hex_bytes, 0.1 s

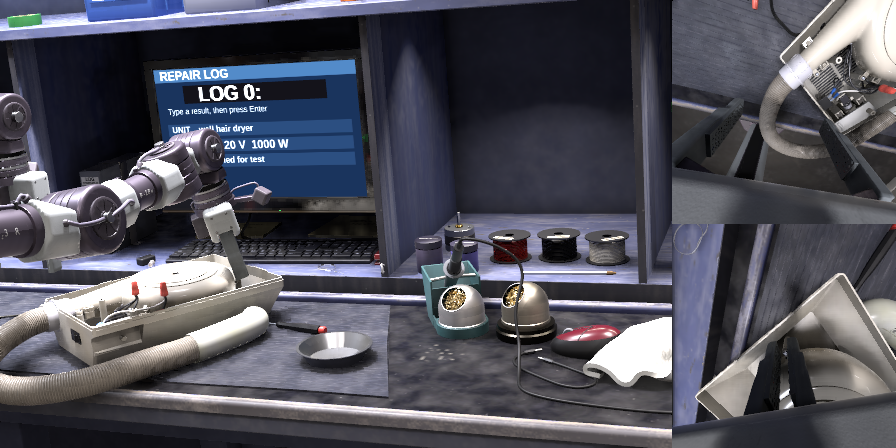R -206 526 1786, 22 97 5, 17 1 -99, 11. L -524 430 1653, 0 100 0, 93 0 -37, 104. Camera 1507, -2 24 97, 100 10 0

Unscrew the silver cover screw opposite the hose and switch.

8038028007EF80E82DE4E800800800800800800000
